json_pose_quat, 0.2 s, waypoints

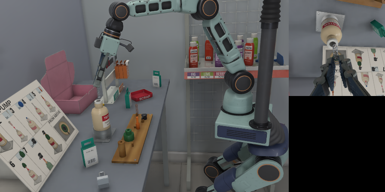R 513 399 244, 31 26 -91, -64 77 0, 11. Base. Camera -109 1242 574, 42 -83 -37, -90 -42 -7
{"arm": {"position": [0.513, 0.399, 0.244], "rotation": [0.196, -0.330, 0.921, 0.072], "gripper": 0.011}, "base": [0.000, 0.000, 0.000]}

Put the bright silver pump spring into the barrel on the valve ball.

{"arm": {"position": [0.520, 0.398, 0.242], "rotation": [0.199, -0.330, 0.920, 0.071], "gripper": 0.008}}
